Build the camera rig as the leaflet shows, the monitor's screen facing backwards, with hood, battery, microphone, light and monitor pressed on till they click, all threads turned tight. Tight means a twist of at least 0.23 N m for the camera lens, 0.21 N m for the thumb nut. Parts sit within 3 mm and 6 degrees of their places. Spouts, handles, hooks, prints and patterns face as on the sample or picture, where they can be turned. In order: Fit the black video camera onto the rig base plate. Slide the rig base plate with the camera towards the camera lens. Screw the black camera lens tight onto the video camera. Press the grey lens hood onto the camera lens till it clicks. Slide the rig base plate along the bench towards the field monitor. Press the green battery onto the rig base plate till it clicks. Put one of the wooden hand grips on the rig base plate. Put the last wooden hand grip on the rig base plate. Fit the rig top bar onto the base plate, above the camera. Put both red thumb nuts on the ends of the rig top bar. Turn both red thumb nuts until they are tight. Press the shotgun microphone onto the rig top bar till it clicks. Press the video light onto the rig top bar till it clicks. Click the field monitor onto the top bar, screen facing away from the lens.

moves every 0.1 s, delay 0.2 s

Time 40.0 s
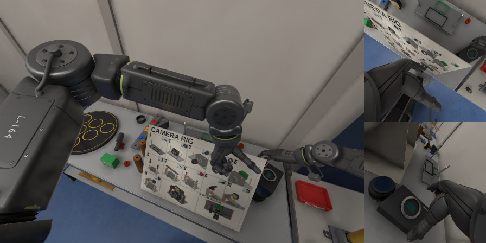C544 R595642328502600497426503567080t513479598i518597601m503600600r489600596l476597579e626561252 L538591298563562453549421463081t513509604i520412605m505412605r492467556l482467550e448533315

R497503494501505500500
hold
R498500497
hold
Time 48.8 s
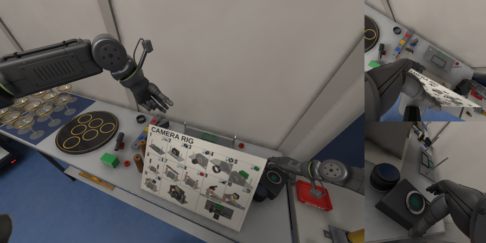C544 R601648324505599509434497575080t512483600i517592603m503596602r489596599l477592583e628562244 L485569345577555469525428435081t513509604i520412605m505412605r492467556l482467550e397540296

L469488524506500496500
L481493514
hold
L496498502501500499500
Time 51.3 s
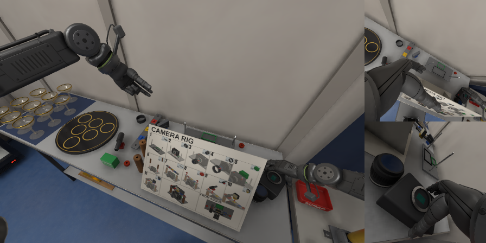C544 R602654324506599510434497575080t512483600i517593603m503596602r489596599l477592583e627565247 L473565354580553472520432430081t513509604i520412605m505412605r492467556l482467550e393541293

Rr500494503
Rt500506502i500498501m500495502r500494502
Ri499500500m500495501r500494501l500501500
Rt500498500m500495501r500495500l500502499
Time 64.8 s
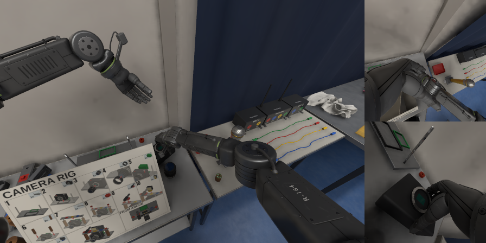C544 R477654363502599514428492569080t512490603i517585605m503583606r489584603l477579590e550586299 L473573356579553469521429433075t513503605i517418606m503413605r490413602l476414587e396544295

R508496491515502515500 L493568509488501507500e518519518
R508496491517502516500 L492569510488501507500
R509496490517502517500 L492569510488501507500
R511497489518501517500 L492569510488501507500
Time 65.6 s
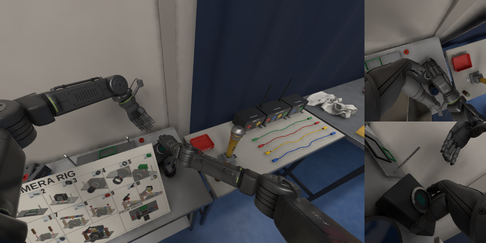C544 R480651360473586544440449562080t511490603i518585605m503583606r489584603l477579590e565609281 L467616362571552452530417453081t513508604i518413605m503413605r490413602l476414587e409560306

R508501493510501509500 L497552504495500503500
R507502494508501507500 L499546501497500502500
Rt501524504i499491502r501496501 L499538500
L500530499
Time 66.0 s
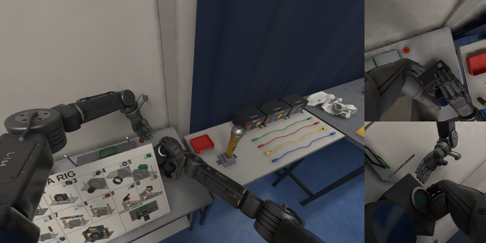C544 R481651358463575554447435554080t512490603i518586605m503584606r489584603l477579590e563619270 L465635364568551447533414460081t513508604i518413605m503413605r490413602l476414587e419569310

L501520499
L502512499
hold
hold
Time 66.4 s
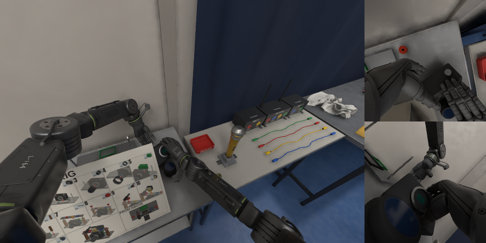C544 R482651357461573557449432552080t514491604i517586605m503584606r489585603l477579590e562621267 L465644365567551446534414461081t513508604i518413605m503413605r490413602l476414587e423574311

Rt498522503m501486500r500496501
hold
hold
hold
Rt497522503
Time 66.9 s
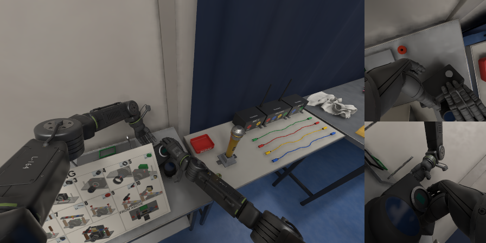C544 R482651357461572557449432552080t513492604i517587605m503584606r489585603l477579590e561621267 L465646365567551447534414461081t513508604i518413605m503413605r490413602l476414587e423575311

L501498499
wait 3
L507504494500501501500
L512509489500502501500
L517512485
L518513484499501500500
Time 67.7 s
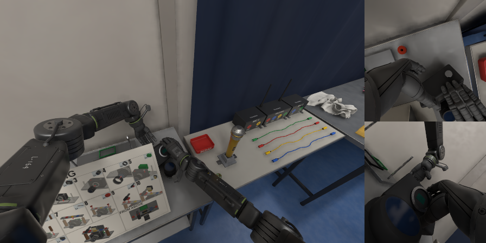C544 R482651357461572557449432552080t513492604i517587605m503584606r489585603l477579590e561621267 L466646364567551446534415461081t513508604i518413605m503413605r490413602l476414587e423575310

Rt496522503r501496501 L517512485e502503500
L515510487
L510506490
hold
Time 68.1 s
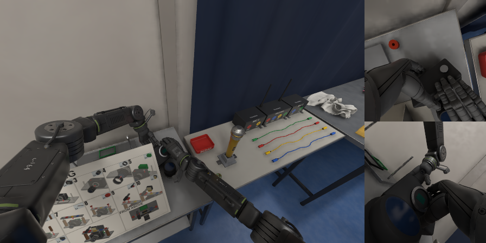C544 R482651357461572557449432552080t512491604i517587605m503584606r490585603l477579590e561621267 L471650360566551445534414461081t513508604i518413605m503413605r490413602l476414587e423576310

hold
Lt500496500i500504500m500503500r500503500l500502501
Lt500494500i500506500m500505500r500505500l500504502
Rt499522503 Lt500494500i500506500m500505500r500505500
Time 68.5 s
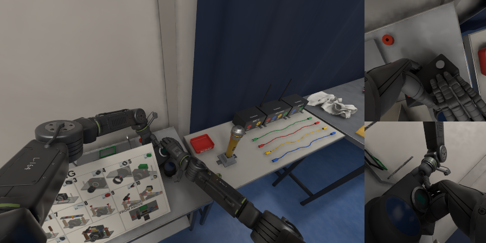C544 R482651357461572557449432553080t511491604i517587605m504584606r490585603l477579590e561621267 L473651358566551445534414461081t513507604i518414605m503413605r490413602l476414587e423576310

Lt500495500i500505500m500505500r500505500
Lt500494500i500506500m500505500r500506500l500501501
Lt500494500i500506500m500505500r500506500
Lt500494500i500506500m500505500r499506500l500502501
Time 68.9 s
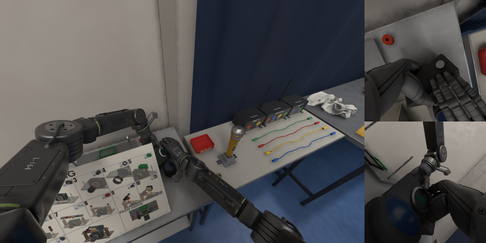C544 R482651357461572557449432553080t511492604i517587605m504584606r490585603l477579590e561621267 L473651358566551445534414461065t513499604i517423605m503420605r490421602l476418589e423576310

Lt500499500i500501500m500505500r499505500l501505502
Rt500522503m500485500r500496501 Lm500505500r500505500
Lt500498500i500502500m499500500r500501500l500505502
Lt500482499i500509500m500503499r500502500l500507501
Lt502467495i500517499m500507499r500503500
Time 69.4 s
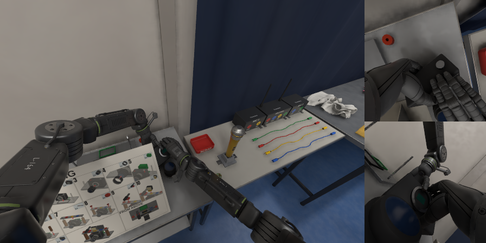C544 R482651357461572557449432552080t512492604i517587605m503585606r490585604l477579590e562621267 L473651358566551445534414461058t513496604i517426605m503425605r489426602l477427592e423576310

L501499499t503458491i500522498m501511499r500506500l500501500
Li500523498l500501500
Lt503459490i499525497m500513499
Lm500513498r501507500
Lt503459489
Li500524497
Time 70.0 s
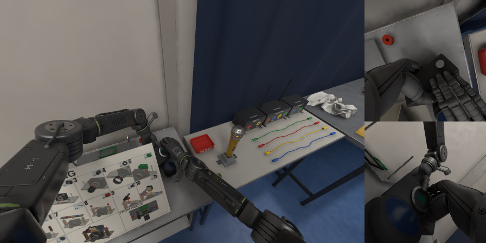C544 R482651357461573556449432553080t512492604i517587605m503585606r490585603l477579590e562620268 L473651358566551445534414461055t513494605i518426605m503426605r490426602l477427592e423576310

hold
Rt500516503i500492502m500489500r500497500
Rt500505501i500497501m500496500r500499500
Rt500499500i500501500m500501500r500501500
Rt500499500m500501500r500501500l500502500
Rt500499500i500501500m500501500r500502499l500502499
Rt500499500m500502500r500502499l500503499 L501499499500500500500
Rt500496498i500503498m500505498r500506497l500505498
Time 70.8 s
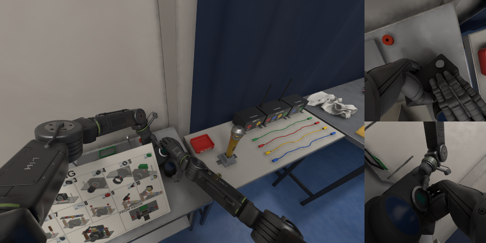C544 R482651357461573556449432553080t512490603i518591604m503587606r490587603l477580590e562621267 L473651358566551445534414461055t513494604i518426605m503426605r490426602l477427591e423576310

Rt500492495i500506496m500510495r500510495l500508496
Rt500494496i500506495m500507496r500508496l500508495
Rt500497498i500506495m500503498r500503498
Ri500501498r500499500l500504497
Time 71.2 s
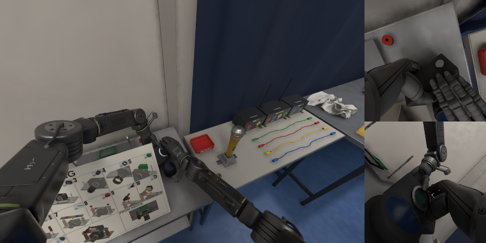C544 R482651357461573557449432553080t512483600i518593602m503594603r490595599l477587586e562621267 L473651358566551445533414461055t513493604i518426605m503426605r490426602l477427591e423576310

Ri500499501r500499501 L501498498
hold
R501498498t500501500
R502498498
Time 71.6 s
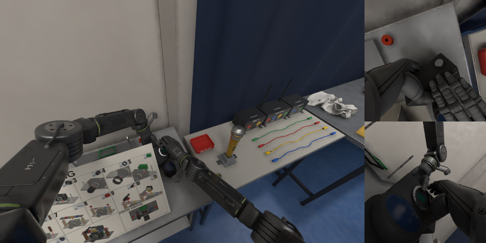C544 R482651357461573557449432553080t512483600i518596600m503596602r490596599l478589585e561621267 L473652358566551445533414461054t514492604i518426605m503426605r490426602l477427591e422576309

Lt501462489i499526496r500507500l500503501
hold
hold
Lt497467491m501513498r501507499l502504501
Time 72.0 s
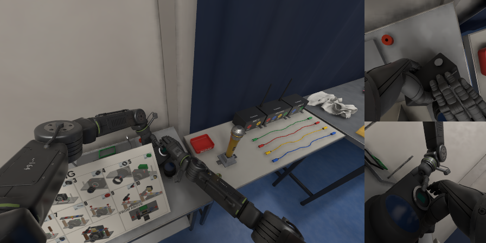C544 R482651357461573557449432553080t512484600i518595601m503596602r490596599l478590584e562621267 L473652358566551445534414461052t515490604i517426605m503426605r489427602l477427591e422576309

hold
hold
R505490493 Lt495467491i501527496
R509480488500500499500
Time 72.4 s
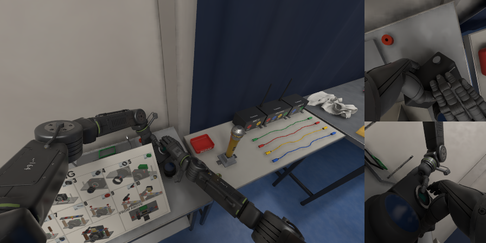C544 R483651357461573557449432553080t512484600i518595601m503596602r490596599l478590584e562621266 L473652358566551445534414461050t517488604i517426605m503427605r489428602l477426591e423576309

R512467486497500497500
R514459488493500494500 L501496499
R515452490489500490500 L500491501501500501500t494467491i500526496l502504501
R516448492485499486500 L499486502502500502500
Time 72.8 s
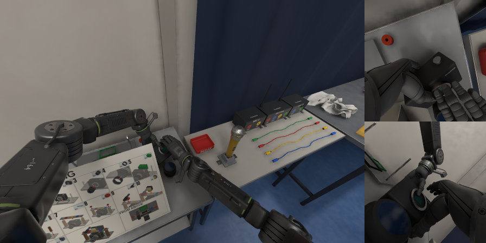C544 R485644354462574556448433554080t512484600i518595601m503596602r490596599l478590584e572616270 L473652358566551445534414461050t516489604i517426605m503427605r489428602l477426591e423576309

R516448493483499485500 L499485502506500505500
R515450493483499485500 L499486501509500508500
R513458493486500487500e514438535 L501488499512500510500t494466491
R510466494489500489500e508451525 L501487499513500512500
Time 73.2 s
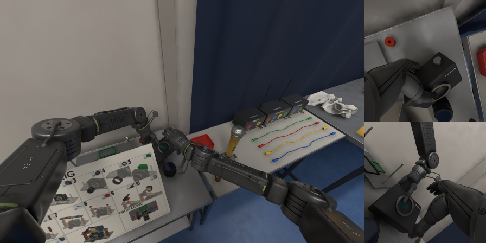C544 R489629352473586544441449562080t512484600i518595601m503596602r490596599l478590584e583596285 L472649359564555447537417458050t515489604i517426605m503427605r489428602l477425591e420572309

R507478496 L502487499514500512500
L502488499514500512500
R502495498 L501490499512500510500
L501492499509500508500
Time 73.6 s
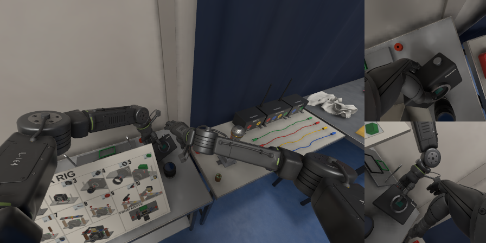C544 R493619350483593534436463567080t512484600i518595601m503596602r490596599l478590584e586585292 L472646359555572457548431446050t513490604i518427605m503427605r489428602l477425591e417566310

L501494499
L501495499503500503500
hold
hold
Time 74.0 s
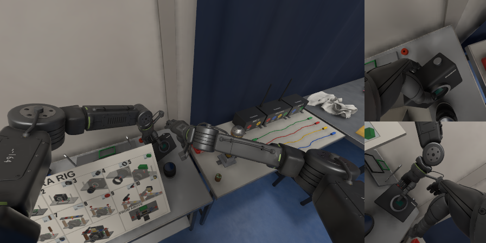C544 R493619350483593533436464568080t512484600i518595601m503596602r490596599l478590584e586584292 L472645360549578463553439441050t513490604i518427605m503427605r489428602l477425591e417563310

hold
hold
L493489492502502500500
L484479484503503501500
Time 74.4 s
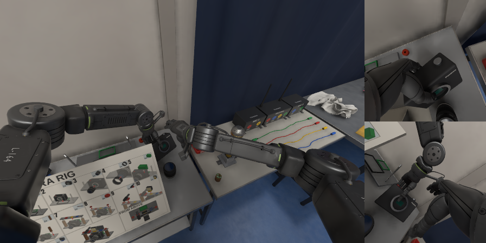C544 R493619350483593533436464568080t512484600i518595601m503596602r490596599l478590584e586584292 L472645360549579463553440441050t513490604i518427605m503427605r489428602l477425591e417562310

L473467475505505503500
L465458468506506504500e455471474
Re499499501 L456456465508507504500e451471466
L449458464509508505500
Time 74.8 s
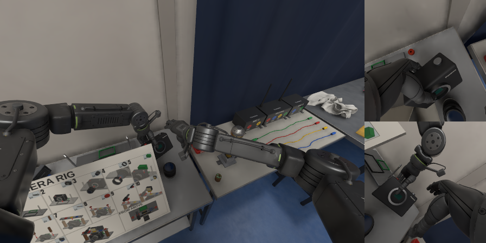C544 R493619350483593533436464568080t512484600i518595601m503596602r490596599l478590584e586584292 L465637354545582465552444436050t513490604i518427605m503427605r489428602l478424591e407557305

L442465467510510506500
L436473471511511507500
L432482475512512508500
L429490480513512509500
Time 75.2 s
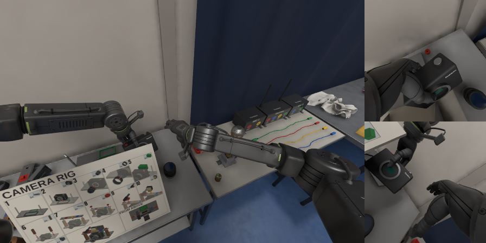C544 R493619351483593533436464568080t512484600i518595601m503596602r490596599l478590584e586584292 L445626343535589472548457423050t513490604i518427605m503427605r489428602l478424591e390550290

L429498488514513509500
L430505497514512509500t496464490i500523496m502511498l500505501
L436514509513511509500
L443522516511510508500
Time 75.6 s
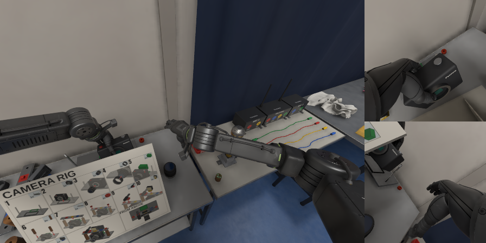C544 R493619351483593533436464568080t512484600i518595601m503596602r490596599l478590584e586584292 L425626341525595480541471413050t512490604i518428605m504428605r489428602l478424591e379553271

L457530517509507507500l501507502
L471534513506505505500
L485533508
L494529503
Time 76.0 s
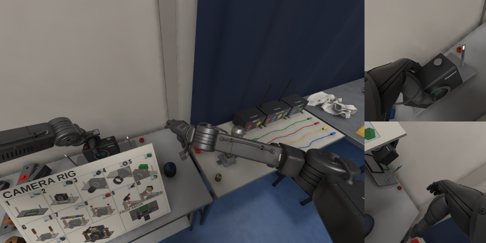C544 R493619351483593533436464568080t512484600i518595601m503596602r490596599l478590584e586584292 L409635346516598488534483408050t511491604i518428605m505428605r490428602l477424591e378556268

L499520501t499464491m500510498l500506502
L501511499501500500500
L501503499
hold
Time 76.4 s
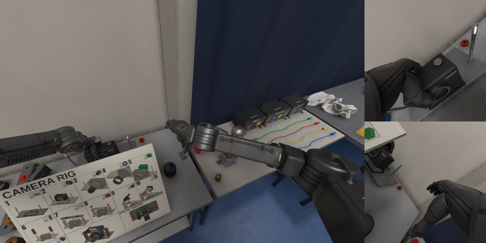C544 R493619351483593533436464568080t512484600i518595601m503596602r490596599l478590584e586584292 L407643347515598490533485407050t512491604i518428605m504428605r490428602l477423591e379558271

hold
hold
L501500499501499501500
L502504499501498502500t500464491l502507502
L502506499501497502500
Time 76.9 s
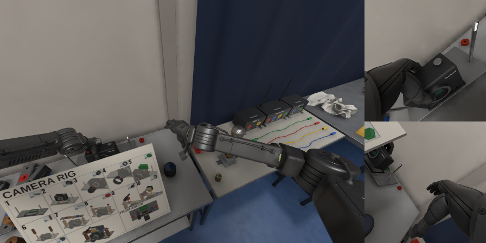C544 R493619351483593533436464568080t512484600i518595601m503596602r490596599l478590584e586584292 L407644347515598490534486407050t512491604i518428605m504428605r490428602l476423591e379558271

L502507498
L501506498502499501500
L501505498
L501503498503500501500
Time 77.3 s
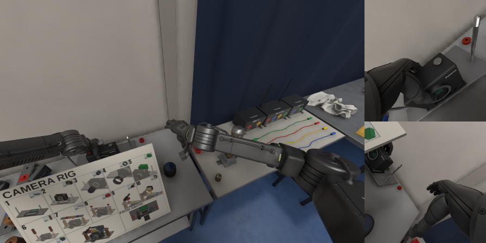C544 R493619351483593533436464568080t512484600i518595601m503596602r490596599l478590584e586584292 L407647347513599491536487408050t513491604i518428605m504428605r490429602l477423591e380559273

L501501498503500501500
hold
hold
hold
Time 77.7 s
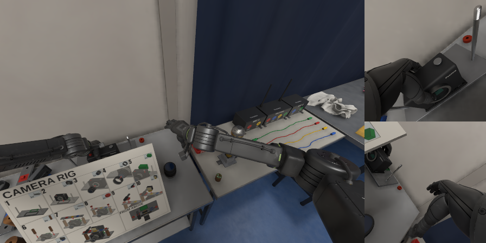C544 R493619351483593533436464568080t512484600i518595601m503596602r490596599l478590584e586584292 L407648347512599494536490407050t513491604i518429605m504428605r490429602l477423591e380560273

hold
L502500499t498472495i500516498m500507499r500504500l502504501
L502500498t499490500i500506500m500502500r500501500l501501500
Lt500501500i500499500m500499500r500499500l500499500
L502500498499500500500i500499500m500499500r500499500
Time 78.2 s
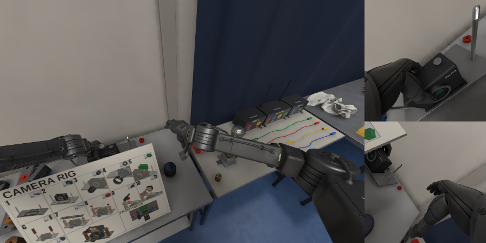C544 R493619351483593533436464568080t512484600i518595601m503596602r490596599l478590584e586584292 L407648347512599494536491407051t513491604i518428605m504428605r490429602l477423591e380560273

Lt501501500i500498500m500498500r500498500l500499500
Lt500501500i500498500m500498500r500497500l500499500
L501500497499499499500t500505500i500495500m500495500r500494500l500497499
Lt500511500i500490500m500490500r500490500l500493496
